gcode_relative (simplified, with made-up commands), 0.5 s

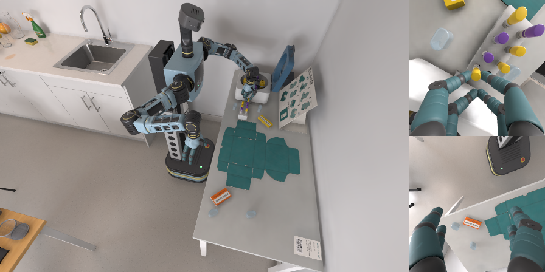R 218 -472 271, 0 0 -100, 34 94 0, 112, tips 19 -66 131, 19 66 131, -19 66 131, -19 -66 131. L 425 201 91, 0 0 -100, -83 -55 -1, 10, tips 19 11 131, 19 -15 131, -19 -4 131, -19 7 131. Base. Camera 403 -987 1094, -16 59 -79, 97 25 -1

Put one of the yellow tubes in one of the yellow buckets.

T2 G91 G1 X-0.1 Y-0.1 Z67.8 A0.0 B0.0 C0.0 S0.0
T2 M100 (thumb) 0.0 -0.3 -1.1
